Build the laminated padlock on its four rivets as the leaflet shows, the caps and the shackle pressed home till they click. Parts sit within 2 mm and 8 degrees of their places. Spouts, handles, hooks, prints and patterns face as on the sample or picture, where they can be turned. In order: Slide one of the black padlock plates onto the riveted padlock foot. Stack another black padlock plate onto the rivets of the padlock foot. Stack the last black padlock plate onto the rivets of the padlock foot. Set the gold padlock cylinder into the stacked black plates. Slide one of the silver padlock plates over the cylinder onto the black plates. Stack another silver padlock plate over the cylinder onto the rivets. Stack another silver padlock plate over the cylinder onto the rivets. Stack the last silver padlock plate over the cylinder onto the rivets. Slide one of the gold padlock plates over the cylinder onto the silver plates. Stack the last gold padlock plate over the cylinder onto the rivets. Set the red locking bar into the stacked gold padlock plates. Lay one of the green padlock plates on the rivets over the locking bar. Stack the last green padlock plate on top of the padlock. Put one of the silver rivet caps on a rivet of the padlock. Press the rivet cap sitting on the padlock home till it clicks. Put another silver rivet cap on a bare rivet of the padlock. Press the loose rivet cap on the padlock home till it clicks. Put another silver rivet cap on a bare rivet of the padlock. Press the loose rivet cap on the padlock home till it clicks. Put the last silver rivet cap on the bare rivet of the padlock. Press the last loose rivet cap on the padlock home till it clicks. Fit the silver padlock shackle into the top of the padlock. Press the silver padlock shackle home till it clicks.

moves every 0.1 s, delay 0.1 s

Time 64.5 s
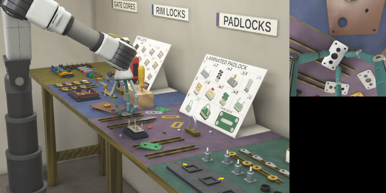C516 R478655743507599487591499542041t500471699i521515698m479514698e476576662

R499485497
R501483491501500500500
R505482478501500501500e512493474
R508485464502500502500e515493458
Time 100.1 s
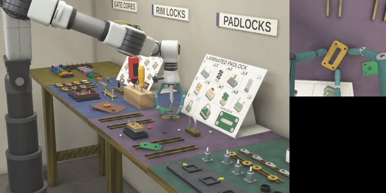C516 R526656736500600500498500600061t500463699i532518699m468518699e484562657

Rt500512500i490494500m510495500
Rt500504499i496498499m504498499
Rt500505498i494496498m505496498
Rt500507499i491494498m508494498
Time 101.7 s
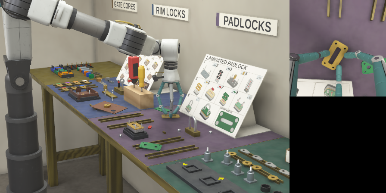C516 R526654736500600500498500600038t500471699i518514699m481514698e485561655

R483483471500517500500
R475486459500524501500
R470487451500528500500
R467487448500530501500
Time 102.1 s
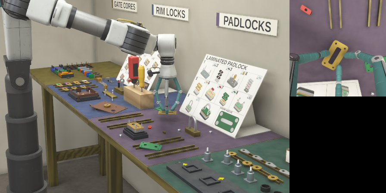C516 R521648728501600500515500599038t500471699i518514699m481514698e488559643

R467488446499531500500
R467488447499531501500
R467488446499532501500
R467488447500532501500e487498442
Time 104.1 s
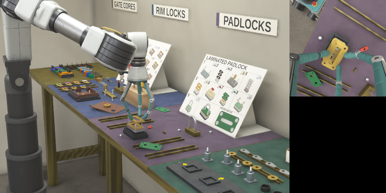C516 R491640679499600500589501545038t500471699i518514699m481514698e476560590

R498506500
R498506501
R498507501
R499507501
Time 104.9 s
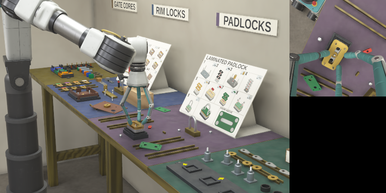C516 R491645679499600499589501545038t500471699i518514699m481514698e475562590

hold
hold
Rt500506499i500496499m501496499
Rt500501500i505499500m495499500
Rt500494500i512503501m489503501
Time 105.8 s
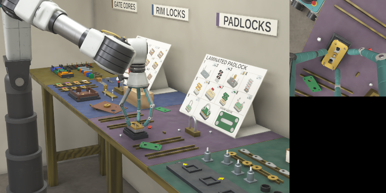C516 R491646679499600500589501545061t500463699i532518700m468518699e475563590

hold
R499494501
R499485501500501500500
R501480504500505500500t500505500i495497500m504497500
R503480508500512499500t500511500i490494500m509495500
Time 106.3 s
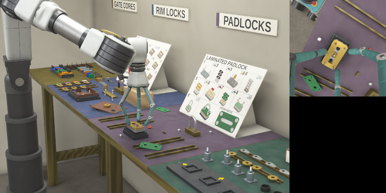C516 R491643679499600500590501544061t500463699i532518699m468519699e475561590

R505487512500520499500t500511500i490494500m510494500e505498508
R508493516500526500500t500511500i489494500m510494500e506501512
R510498518500530500500t500504500i496498500m504498500
R512501520500534500500t500504500i496498500m504498500
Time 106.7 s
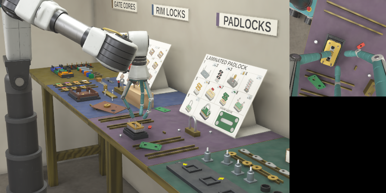C516 R493639683499600500598501522032t500478699i519511700m480511699e478562594

R512502522499537499500i497498499
R512502523500538499500t500506499i492495498m507496498
R512503522500537499500t500499500i500499500m500500501
R511503519500534499500t500503499i496498499m504498499
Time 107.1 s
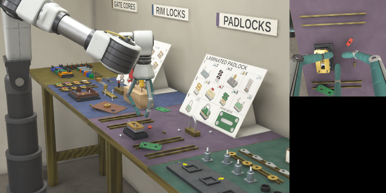C516 R497640690499600500599501484024t500481699i514508699m484509699e479565601

R509504517500529499500t500499501i503502501m499501501
R507506515500524499500t500500501e501507514
R506509512500519499500
R504513508500514500500
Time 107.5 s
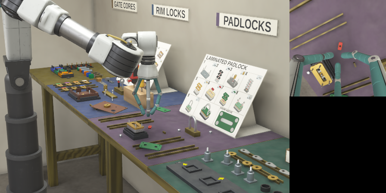C516 R502642696500600500585500447024t500481700i516509699m484509699e479569608

R502513505500509500500
hold
R499503501
hold
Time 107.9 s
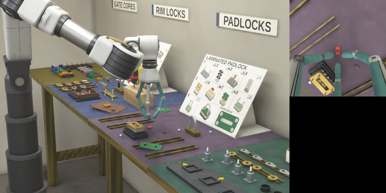C516 R503646698500600500578500438025t500481700i516509699m484509699e479571610

hold
hold
hold
R499505501
R499511501500500499500
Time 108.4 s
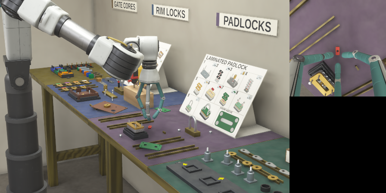C516 R503647698500600500578500438025t500481700i516509699m484509699e479572610

R498517501
R498519502
R498517502
R499513501
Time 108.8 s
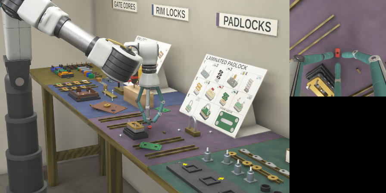C516 R503652698500600500578500438025t500481700i516509699m484509699e478574610

R498507500
hold
R499500501
Rt500503500i498499500m502499500
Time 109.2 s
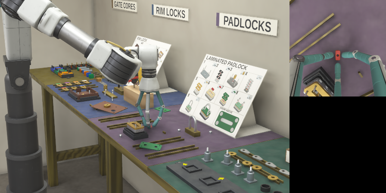C516 R503655698500600500578500438025t500481700i516509699m484509699e477575611

Rt500506500i496498500m504497500
Rm504497500
Rt500506500i496498500m504497500
Rt500505500i496498500m504498500
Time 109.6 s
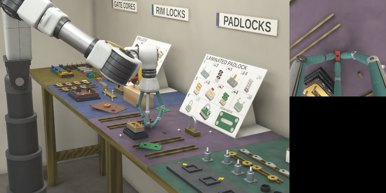C516 R503655698500600500578499438013t500488700i512507699m488506699e477575611

Rt500506500i496498500m504498500
Rt500506500i496498500m504498500
Rt500506500i496497500m504498500
Rt500501500i500499500m504498500
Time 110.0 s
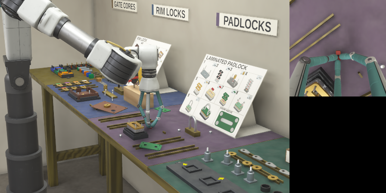C516 R503655698501600500578499438005t500494700i509506700m492504700e477575611

Rt500504498i495496498m504497498
Rt500508496i491494496m508495496
hold
Rm507496497
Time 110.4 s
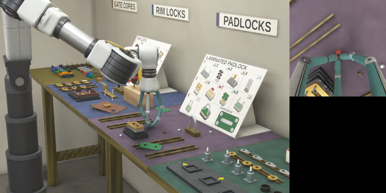C516 R503655698501600500578499438003t500495699i509507700m494503699e477575611

hold
hold
R499500500
hold
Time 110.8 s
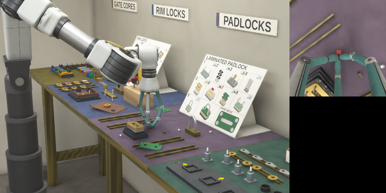C516 R503655698501600500578499438002t500495699i508507700m495503699e477575611

R499499500
R498496501
R498493501
R499489501
R499484500500499500500
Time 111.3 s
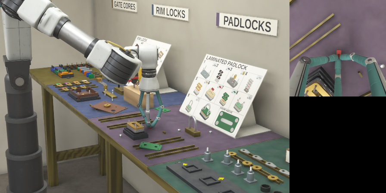C516 R503654698501600500578499438001t500495699i507508700m496503698e477575610

R497480498500498500500t500505499i496494498m502498499
R494478494500493500500e504487489
R491478488500487500500
R488481482500481500500t500505498
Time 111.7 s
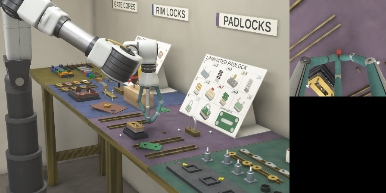C516 R502649697501600500580500440002t500494700i507508700m496503699e478573609

R485486478500476500500
R482488474499472500500
R481489472499470500500
R481489473499470500500
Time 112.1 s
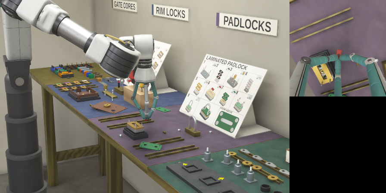C516 R497643689501600500595499468002t500494700i507508700m496503699e477567598

R483490474500472500500
R485491478500475500500
R487495481500479500500
R490502487500485501500
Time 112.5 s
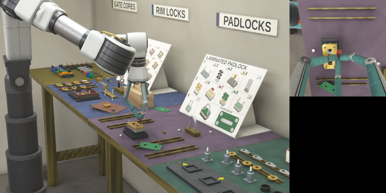C516 R492640680501600501600499500002t500494700i507508700m496503699e474563589

R493508492499491501500
R496508497
R497504500500498500500e499498497
R498501501e500496496
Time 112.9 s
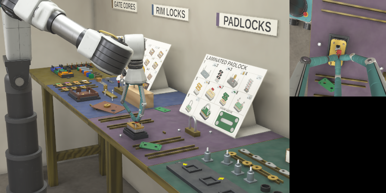C516 R490642677500600500599500511002t500494700i507508700m496503699e473563587

hold
hold
hold
R499500499498501501500
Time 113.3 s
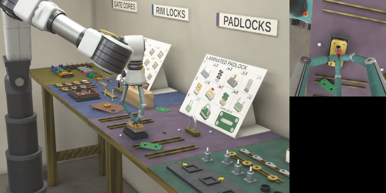C516 R489643677501600501599499512002t500494700i507508700m496503699e473562587

R499501498496501503500
R499503498
R499504500
R499505500
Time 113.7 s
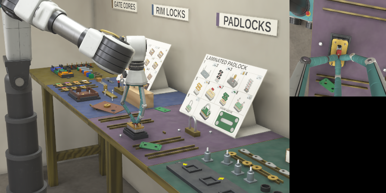C516 R489644676498600497599502511002t500494700i507508700m496503699e474562589

R498504500
hold
R499499501
hold
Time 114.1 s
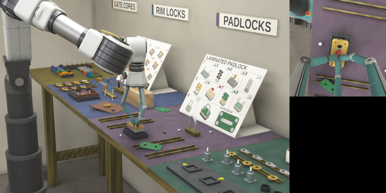C516 R489645676498600497599502511001t500494700i507508700m496503698e474563589

hold
hold
hold
hold
R498497500
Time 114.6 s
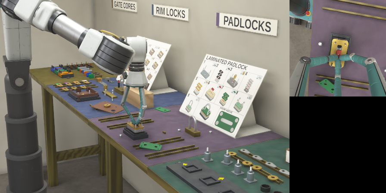C516 R489644676498600497599502511001t500494700i506508700m496503698e474563589

R498495500
hold
hold
hold
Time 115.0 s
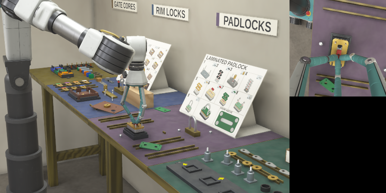C516 R489643676498600497599502511002t500494700i506508700m495503698e474562589

hold
R499499501499500501500
R499498502498500502500
R499499502498499503500
R499501502
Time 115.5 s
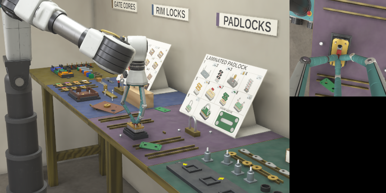C516 R489643676496600496599505511002t500494700i506508700m495503698e475562590

R499504501
R499505500
R499504500
hold
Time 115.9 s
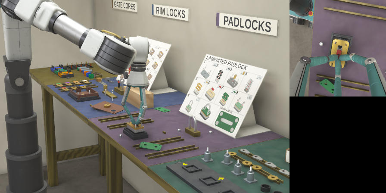C516 R489645676495600495599506512002t500494700i506508700m495503698e475563591

hold
hold
Rt500504498i498495498m501499499
Rt500498499i502497499m497501500
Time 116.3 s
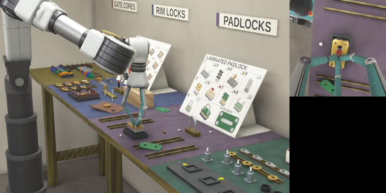C516 R489645676495600495599506512002t500494700i506508699m495503698e475563591

Rt500492500i506500500m492504501
Rt500490500i508501500m491505501
hold
hold
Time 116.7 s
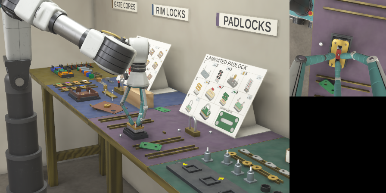C516 R489645676495600495599506512017t500485699i513507699m487507699e475563591

R499494501i502501501
R499484500i502501501
R501478496501495499500t500494500i506504500m494503500
R503477490502489498500t500488500i510506500m490506500
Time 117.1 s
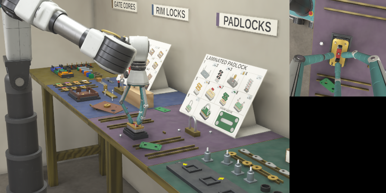C516 R489643676495600495599506512022t500483699i516509700m485508699e475562590

R506484482503481497500t500484500i513508500m486508500
R509493476504474497500t500487500i512507500m488507500
R511502470505469497500i507504500
R514507466506465497500t500497500
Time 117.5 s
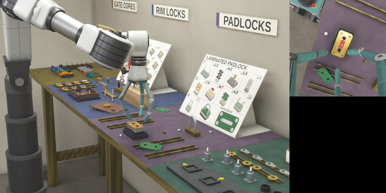C516 R492638670499600499594501535058t500465699i531518700m470517699e473557584

R515508463507462497500
R516508462507460498500
R516508463507461499500
R515508465507464499500
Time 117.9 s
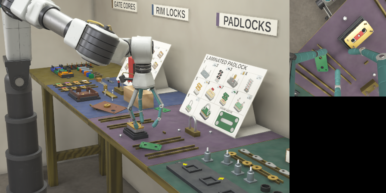C516 R499642656500600508565494576061t500463699i532518700m468518699e463550568

R513506470506468500500
R511505474505472500500
R509504479504477501500
R508503483503481501500
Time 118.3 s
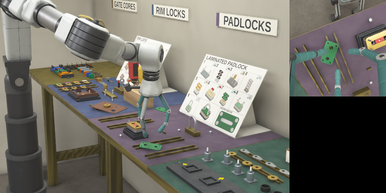C516 R502644648496599514538489592061t500463699i532518700m468518699e459546563

R505502488502487501500e498492496
hold
hold
R499499500
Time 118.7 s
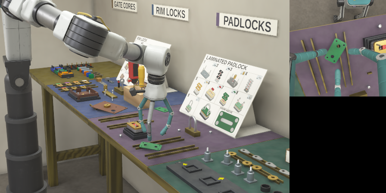C516 R504645644493599516524487596061t500463699i532518700m468518699e458544562

hold
hold
R499505502
R499512503500499500500
R499519504
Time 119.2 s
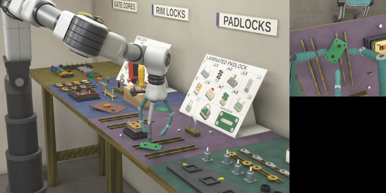C516 R504647644493599515524487596061t500463699i532518700m468518699e458545562

R499522505
R498520504500500500500
R498515503
R498508502
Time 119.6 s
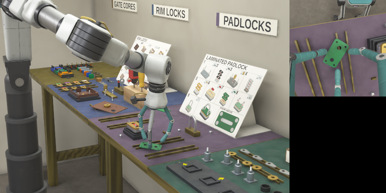C516 R505653645492599515523487596061t500463699i532518700m468518699e460548564

hold
hold
Rt500502500i497499500m502499500
Rt500508500i493496500m507496500
Rt500501500i498499500m502499500
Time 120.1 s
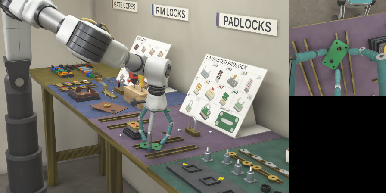C516 R504655645492598516524487596058t500464699i530518700m469518699e460549565

Rt500504499i494496498m506497498
Rt500505499i494496498m506496498
Rt500507499i492495499m507495499
Rt500506499i495496499m505496499
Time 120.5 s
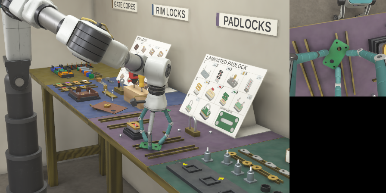C516 R504655645493599516524487596047t500468699i524515698m475515698e460549565

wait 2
R498501501
hold
R498500501
R498497501
R498494501
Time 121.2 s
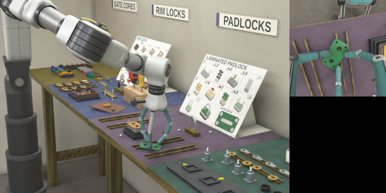C516 R504655645492599515523487596041t500471698i521514698m479515698e460549565

R498490501
R498483502500501500500
R497479504500503500500
R495477511499508499500
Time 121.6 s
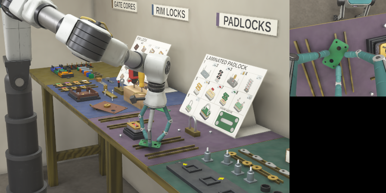C516 R504651645493599515524487596040t500470698i520514698m479514698e460548564

R491478519497514499500
R487479528496521498500
R485480535495527498500
R482480540494531499500
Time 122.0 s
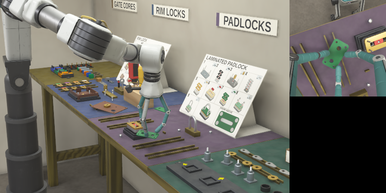C516 R502644652497599513541489591040t500470698i520514698m479514698e460547565

R482480543493534499500
R482480543493534500500e524514532
R483482541494532500500e524512534
R485487535495528501500
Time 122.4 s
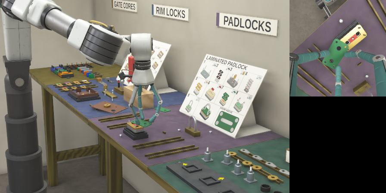C516 R496637667501600505576496565040t500470698i520514698m479514698e470553577

R487494529496523501500
R491504519497516501500
R494512511498510501500
R497512505
